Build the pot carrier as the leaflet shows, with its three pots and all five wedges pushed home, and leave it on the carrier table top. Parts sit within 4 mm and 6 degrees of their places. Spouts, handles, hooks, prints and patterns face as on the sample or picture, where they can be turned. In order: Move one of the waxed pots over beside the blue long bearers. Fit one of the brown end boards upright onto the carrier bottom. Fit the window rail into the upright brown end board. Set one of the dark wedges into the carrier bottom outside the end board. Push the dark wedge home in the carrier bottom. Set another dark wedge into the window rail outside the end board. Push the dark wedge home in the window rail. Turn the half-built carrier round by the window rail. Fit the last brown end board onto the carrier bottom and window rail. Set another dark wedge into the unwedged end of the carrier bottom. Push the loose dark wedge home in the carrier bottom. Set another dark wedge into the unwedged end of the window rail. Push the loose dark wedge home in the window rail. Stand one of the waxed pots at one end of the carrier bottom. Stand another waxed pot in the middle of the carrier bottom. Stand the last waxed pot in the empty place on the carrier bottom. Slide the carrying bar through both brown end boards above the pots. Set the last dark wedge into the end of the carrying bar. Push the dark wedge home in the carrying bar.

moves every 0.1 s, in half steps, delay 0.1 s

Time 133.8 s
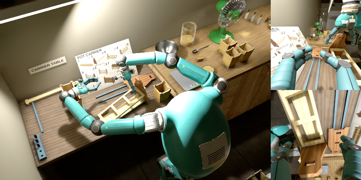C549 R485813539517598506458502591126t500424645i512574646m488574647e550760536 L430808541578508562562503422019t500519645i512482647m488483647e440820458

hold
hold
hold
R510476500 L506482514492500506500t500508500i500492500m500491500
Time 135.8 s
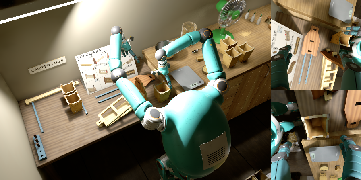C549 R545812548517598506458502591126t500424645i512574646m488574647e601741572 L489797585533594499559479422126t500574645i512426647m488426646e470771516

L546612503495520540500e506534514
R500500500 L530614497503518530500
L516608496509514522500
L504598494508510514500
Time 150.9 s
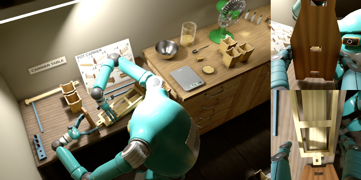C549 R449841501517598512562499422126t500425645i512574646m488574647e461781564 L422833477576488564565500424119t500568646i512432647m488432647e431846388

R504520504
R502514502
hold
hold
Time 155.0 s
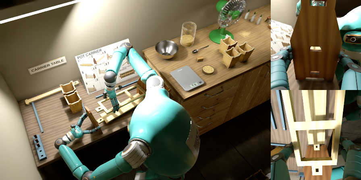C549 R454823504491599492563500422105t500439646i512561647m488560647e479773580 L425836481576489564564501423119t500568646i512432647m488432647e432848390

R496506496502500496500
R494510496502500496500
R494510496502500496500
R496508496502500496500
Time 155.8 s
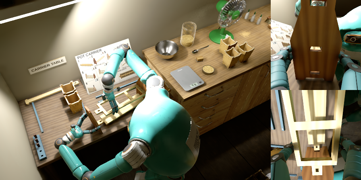C549 R452825503494600495563500422105t500439646i512561647m488560647e475774577 L425836481576489564564501423119t500568646i512432647m488432647e432848390

hold
L504498504500502502500
L506496508
L508496510
L508498510
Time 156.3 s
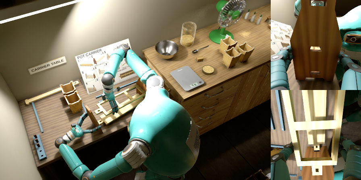C549 R452825503494600495563500422105t500439646i512561647m488560647e475774577 L426835482577489563563502423119t500568646i512432647m488432647e432848391

L510500508
L508500506
R500502500 L508500506
R500506500500500498500 L506498506
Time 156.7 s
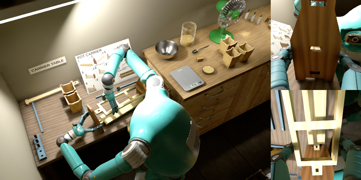C549 R452825503494600495563500422105t500439646i512561647m488560647e475774577 L428835484577490563563502423119t500568646i512432647m488432647e433848392

R500512498502500494500
R500520498504500492500
R500524498504500494500
R500522498504500494500
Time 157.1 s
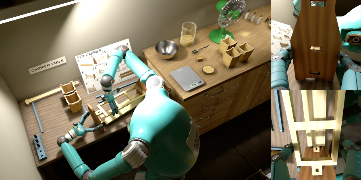C549 R452829503498600497563499422105t500439646i512561647m488560647e474775576 L428835484577490563563502423119t500568646i512432647m488432647e433849392

R500514498504500496500
R500510500
R500506500502500498500
R500502500
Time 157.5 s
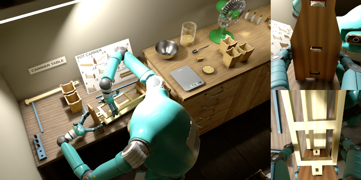C549 R452832503501600499563499422105t500439646i512561647m488560647e471777575 L428835484577490563563502423119t500568646i512432647m488432647e433849392

hold
hold
R500498500 L502498502500500502500
R500496502e504488500 L504498502498500504500
Re504492502 L506496504494498508500
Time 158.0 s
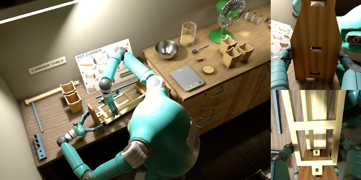C549 R452832503501600500563499422105t500439646i512561647m488560647e471777574 L428835484577490563563502423119t500568646i512432647m488432647e433848392

L508496506492498510500
L508496508492500510500
L510498508492500508500
L512498510494500506500
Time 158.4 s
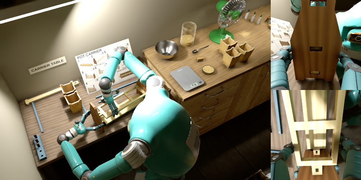C549 R452832503501600500562499422105t500439646i512561647m488560647e471777574 L430835485577498564564502423119t500568646i512432647m488432647e431847390

L514498512496500504500
L516500514496500502500
L516500514498500502500
L516500514
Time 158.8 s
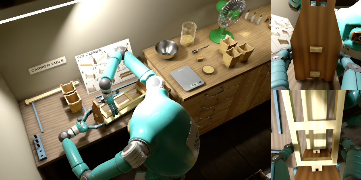C549 R452832503501600500563499422105t500439646i512561647m488560647e471777574 L433835488577504564564502423119t500568646i512432647m488432647e431846391

L516500514
L514500512
L510500508
L506500506
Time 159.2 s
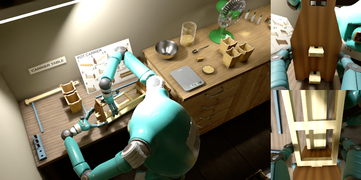C549 R452832503501600500563499422105t500439646i512561647m488560647e471777574 L436835491577504564564502423119t500568646i512432647m488432647e431847392

L504500504
hold
hold
R498504498 L502504502
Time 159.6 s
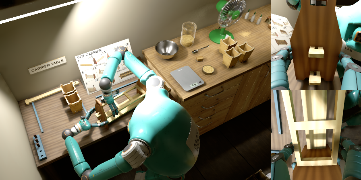C549 R453832503501600500563499422105t500439646i512561647m488560647e471777575 L437835491577504564564502423119t500568646i512432647m488432647e431847392

R498506498 L502508502
R500508498 L504508502
R500506498 L504504502
L502504502
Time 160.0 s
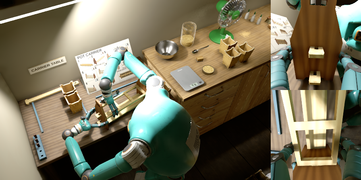C549 R453833503501600500563499422105t500439646i512561647m488560647e471777575 L437836491577504564564503423119t500568646i512432647m488432647e432848392

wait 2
R498504498t500518502i500486502m500485502 Lt500485503i500512503m500512503
Rt500499500i500500501m500500501 Lt500499500i500500501m500500501
Rt500499500i500501500m500501500 Lt500501500i500498500m500498500
Rt500498500i500502500m500502500 Lt500502500i500498500m500497500
Rt500497500i500503500m500503500 Lt500503501i500498500m500498500
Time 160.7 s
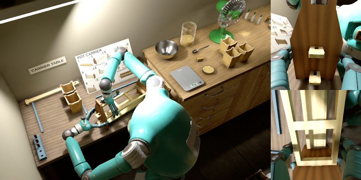C549 R452833503501600500563499422110t500436645i512563647m488562647e471777574 L437837491577504564564502423124t500571645i512430647m488430647e432848392

Rt500492500i500508500m500508500 Lm500498500
Rt500491501i500510500m500510500
Rt500492500
hold
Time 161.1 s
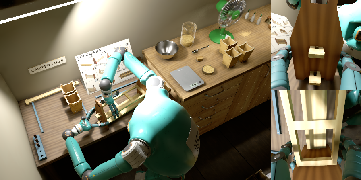C549 R452833503501600500563499422126t500427646i512572647m488572647e471778574 L437837491577504564564502423126t500574646i512428647m488428647e432848392

Rm500501500
hold
hold
R500488500 L494500494
R500466500 L482498484e494488490
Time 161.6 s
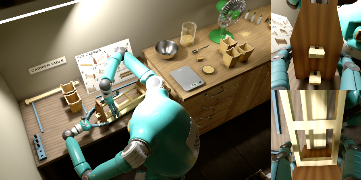C549 R452833503501600500563499422126t500424645i512574647m488574647e471778574 L437837491577504564564502423126t500574646i512428647m488427647e432848392

R500452500 L473498477t500501500i500499500e492486488
R500448500 L471498475m500499500e492488490
R500462500 L476500481i500499500
R500482500 L488500490
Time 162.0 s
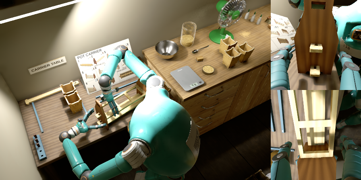C549 R452825503501600500562499422126t500424645i512574647m488574647e472773574 L432836487577504564564502423126t500575646i512427647m488427647e431846390

R500496500 Li500499500
hold
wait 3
L502500502
hold
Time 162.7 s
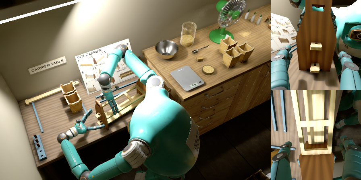C549 R452822503501600500563499422126t500424645i512574647m488574647e472772574 L431836486577504564564502423126t500575646i512426647m488426647e430845390

hold
hold
L484504494500492502500t500492500i500509500m500508500
L466508489500480504500t500488500i500512500m500512500
R500500500 L449510479500466506500t500490499i500510499
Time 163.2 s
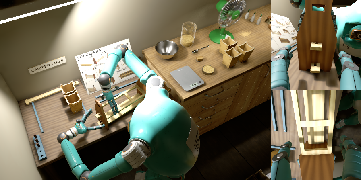C549 R452822503501600500563499422126t500424645i512574647m488574647e472772574 L430837486576504565565502424126t500573646i512428647m488428647e430845389

L441512469502456506500t500492499i500509499m500509499
L437514464502452504500t500494499i500510499m500510499
L437514460502450504500t500494500i500511500m500511500
L439510460502448504500t500494500i500512500m500511500
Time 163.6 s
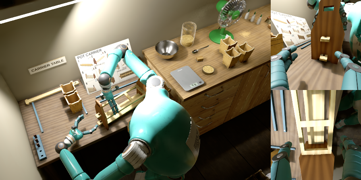C549 R452822503501600500563499422126t500424645i512574647m488574647e472772574 L417839480553506585585506447101t500560646i512442647m488443647e436847376

L441508459502446502500t500493500i500512500m500512500e548508433
L443508461502446500500t500492500i500512500m500512500e549506441
L445506463502448500500t500492500i500512500m500512500e549506449
L447504465502448500500t500492500i500512500m500512500e545502455
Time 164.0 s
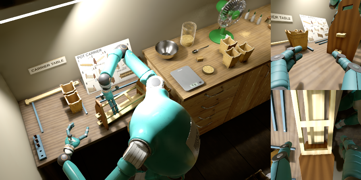C549 R452822503501600500563499422126t500424645i512574647m488574647e472772574 L403841472515505599598508484079t500552646i512457647m488457647e446849362

L449504467502446498500t500491500i500512500m500512500e541498457
L453504469502446498500t500491500i500512500m500512500e529484457
L455504473502448498500t500491500i500512500m500512500e509462456
L466502481502458498500t500488500i500510500m500507500e487442460
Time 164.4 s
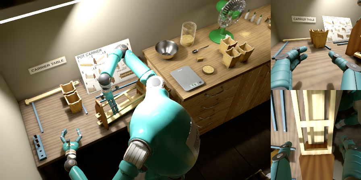C549 R452822503501600500563499422126t500424645i512574647m488574647e472772574 L391842464476504597597508524055t500542646i512470647m488470647e454848352

L478498493502470498500t500488500i500505500m500506500
L482496492502476498500t500488500i500504500m500504500e441388473
L478498485502474498500t500491500i500501500m500501500
L472500485502464496500t500495498i500506498m500506498
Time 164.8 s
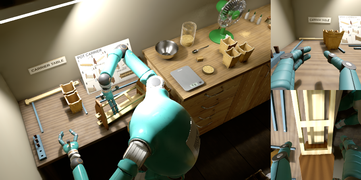C549 R452822503501600500563499422126t500424645i512574647m488574647e472772574 L385841462453502588588506547032t500529646i512479647m488479647e447829345

L466500485502454496500t500498500i500501500m500501500
L464502487500448496500t500495499i500503499m500503499
L466502493500446494500t500487497i500507498m500508498
L468500497500446494500t500499500i500499500m500499500
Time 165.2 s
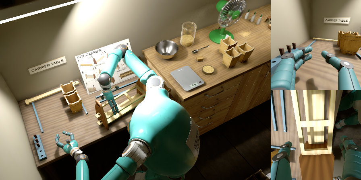C549 R452822503501600500563499422126t500424645i512574647m488574647e472772574 L377841458428502569569502572024t500523645i512482646m488482646e438820348

L470500499500448494500t500501501i500497501m500497501e476558565
L470502503500448492500
L470502505500446492500
L472500511500446494500
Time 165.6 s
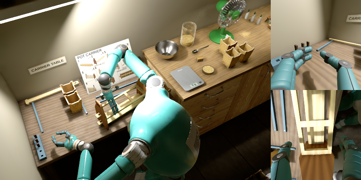C549 R452822503501600500563499422126t500424645i512574647m488574647e472772574 L370841457407507536536499593021t500520645i512482646m488482646e432831362

L474502513500446494500
L474502517500448496500e495556622
L472502519498448496500e511560630
L474508519500450494500e519548632
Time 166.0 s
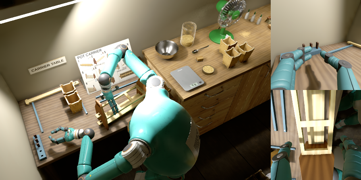C549 R452822503501600500563499422126t500424645i512574647m488574647e472772574 L364842458401511498498498600022t500520645i512481646m488481646e429842386

L475508521500454496500e521530626
L474512515500460496500e521516610
L474514509500464496500e516502594
L470516501500474498500e514498566
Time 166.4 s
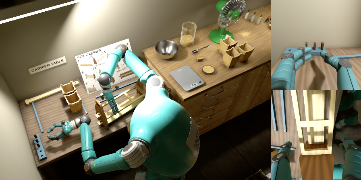C549 R452822503501600500563499422126t500424645i512574647m488574647e472772574 L358844461408515464463499593022t500520645i512481646m488481646e433849412

L468518491500484500500e513502540
L472516485e510504516
L476514487e506506504
L486510492
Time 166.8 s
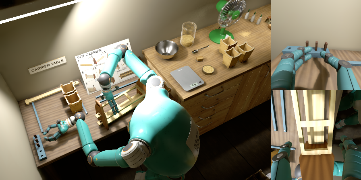C549 R452822503501600500563499422126t500424645i512574647m488574647e472772574 L352847460414516451450500587022t500520645i512481646m488481646e436849423

L496504498
hold
hold
L484500492498500500500
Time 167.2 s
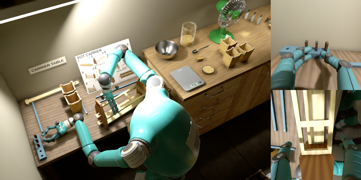C549 R452822503501600500563499422126t500424645i512574647m488574647e472772574 L350849459414516452451499587022t500520645i512481646m488481646e436850422

L468498485
L464498483498502502500
L470502485
L476504487
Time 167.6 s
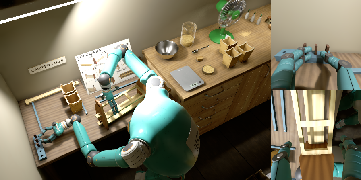C549 R452822503501600500563499422126t500424645i512574647m488574647e472772574 L345848456414515452451500587022t500520645i512481646m488481646e435848422

L482504490
L490502494
hold
hold
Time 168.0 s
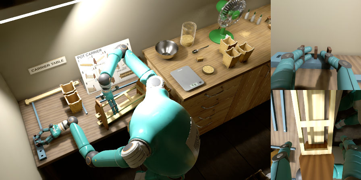C549 R452822503501600500563499422126t500424645i512574647m488574647e472772574 L341849454413514452451500587022t500520645i512481646m488481646e434847421

hold
Lt500496500i500504500m500504500
Lt500495500m500505500
Li500504500m500505500
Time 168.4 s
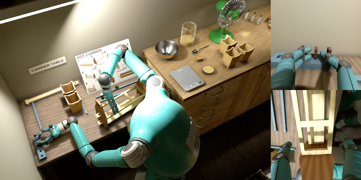C549 R452822503501600500563499422126t500424645i512574647m488574647e472772574 L341849454413514452452500587021t500519645i512482646m488481647e434847421

Lt500495500i500504500m500505500
Lt500495500i500504500m500505500
Lt500495500i500504500m500505500
Lt500495500i500505500m500505500
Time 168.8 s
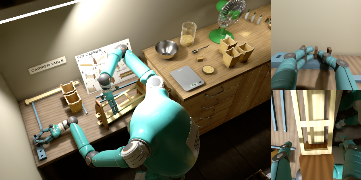C549 R452822503501600500563499422126t500424645i512574647m488574647e472772574 L341849454413514452452500588009t500513645i512487646m488487647e434847421

Lt500501500i500505500m500501500
Lt500495498i500504499m500505498
Lt500483491i500512494m500513494
Lt500472484i500518490m500521489
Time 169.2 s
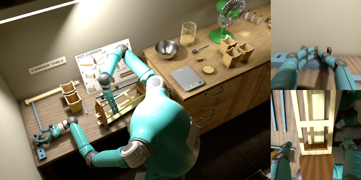C549 R452822503501600500563499422126t500424645i512574647m488574647e472772574 L341849454413514452452500587005t500512646i512490647m488490647e434847421

Lt500470481i500521488m500523487
Lm500524487
Lt500472483i500522489
hold
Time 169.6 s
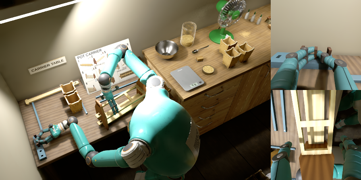C549 R452822503501600500563499422126t500424645i512574647m488574647e472772574 L341849454413514452452500587001t500509644i512490646m488491646e434847421

hold
L500486502
L500472502
L500464502
L500462500
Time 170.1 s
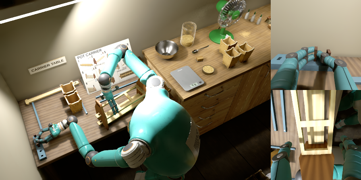C549 R452822503501600500563499422126t500424645i512574647m488574647e472772574 L341846454413514452452500587001t500509644i512491646m488490646e433847421

L502456500500510502500e489494476
L508452500502522504500
L526460503506536508500
L544470507508546512500
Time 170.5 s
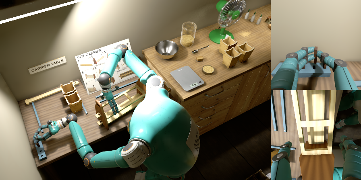C549 R452822503501600500563499422126t500424645i512574647m488574647e472772574 L342837455410514459459499591001t500509644i512490646m488491646e431846416

L562486506510550514500e531542397
L572498508510550516500e539536391
L578510508506552518500e545528389
L578514508504552518500e549516389
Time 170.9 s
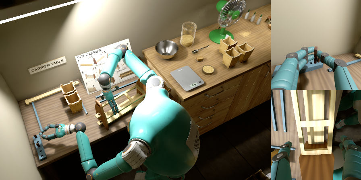C549 R452822503501600500563499422126t500424645i512574647m488574647e472772574 L354833457400506495494490599001t500509644i512490646m488491646e438855395

L578520508504552516500e549504391
L576520510502552514500
L572522508498554512500
L568518506498554512500
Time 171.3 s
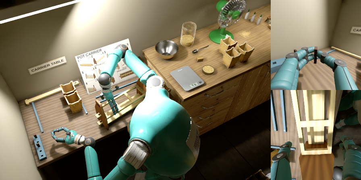C549 R452822503501600500563499422126t500424645i512574647m488574647e472772574 L371836460406494533534490594001t500509644i512490646m488491646e448856371

L564516506496554510500
L562514508496554508500
L556512509494554506500
L554512511494554506500
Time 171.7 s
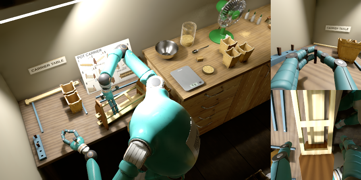C549 R452822503501600500563499422126t500424645i512574647m488574647e472772574 L386840463427489568569496573001t500509644i512490646m488491646e456850353

L550508511494556506500
L548506511492556504500
L544502513492556502500
L542500513494556500500
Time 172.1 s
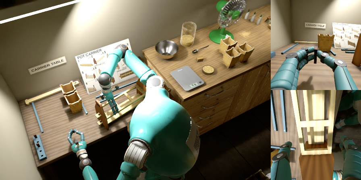C549 R452822503501600500563499422126t500424645i512574647m488574647e472772574 L398842465461492592592503540001t500509644i512490646m488491646e462850349

L538496515494556500500e462490517
L536492515492556500500
L534490517492554500500
L532490519492554498500
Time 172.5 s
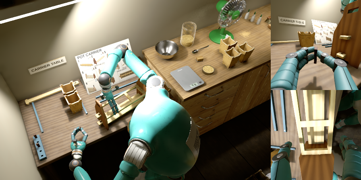C549 R452822503501600500563499422126t500424645i512574647m488574647e472772574 L407842469501498600600504499001t500509644i512490646m488491646e455849353

L531488521492556496500
L529486521494556496500
L527486523494552496500
L525486525494548496500
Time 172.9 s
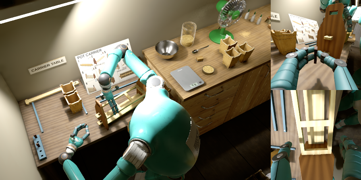C549 R452822503501600500563499422126t500424645i512574647m488574647e472772574 L415840473540502591591501459001t500509644i512490646m488491646e441845364

L525488527494542496500e448476567
L525492529496536496500
L527500529498528498500
L531506529498518500500
